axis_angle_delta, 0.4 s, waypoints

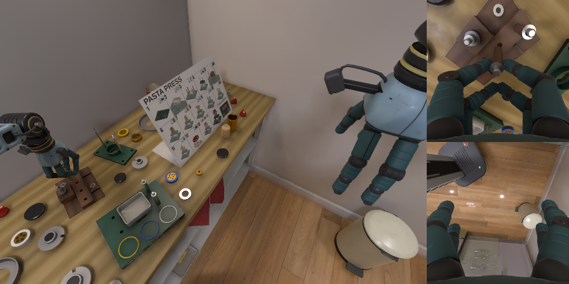R 303 -240 429, 0 0 -100, 88 -48 0, 112, tips 19 -66 131, 19 66 131, -19 66 131, -19 -66 131. L 533 477 107, 0 0 -100, 100 -9 0, 11, tips 19 12 130, 19 -14 131, -19 -6 127, -19 5 127. Base. Head -4 48. Camera 134 -4 666, 67 -4 -74, -6 -100 0

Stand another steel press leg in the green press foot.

right position: -0.1 0.0 0.0; thumb: 0.0 0.0 0.0; index: 0.0 0.0 0.0; middle: 0.0 0.0 0.0; ring: 0.0 0.0 0.0
left position: -9.6 -11.9 3.2; rotation: 0.00 0.05 1.00 16.5; gripper: 0.0; thumb: 0.0 -1.4 -0.6; index: 0.0 2.2 -1.0; middle: 0.0 1.3 -0.7; ring: 0.0 -1.3 -0.7
base: 0.0 0.0 0.0
